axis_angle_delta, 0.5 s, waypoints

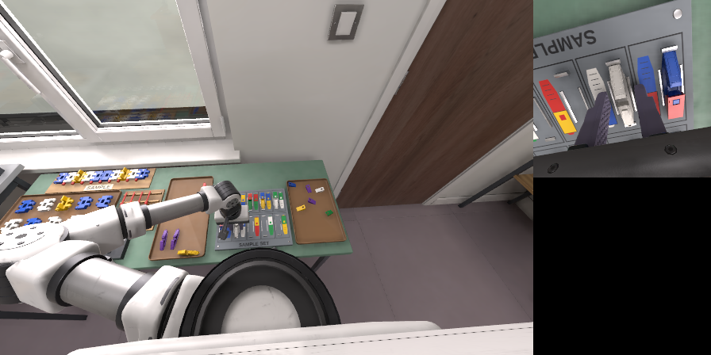R 544 92 28, -1 0 -100, 0 100 0, 29. Base. Camera 244 -5 719, 61 -4 -79, -6 -100 0

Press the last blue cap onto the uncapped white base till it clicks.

position: 1.2 -1.6 3.6; rotation: -0.01 -0.09 1.00 5.7
base: 0.0 0.0 0.0
